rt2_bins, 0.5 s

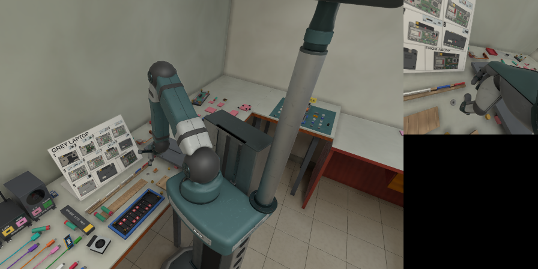R -3 -473 889, 22 -12 -97, -49 -87 0, 17, tips 17 25 107, 17 69 107, 7 44 74. Base. Camera 421 368 1737, -56 -59 -58, -75 66 5

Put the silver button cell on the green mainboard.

0 124 137 106 126 128 124 211 128 128 128 128 128 128 128 128 128 128 128 128
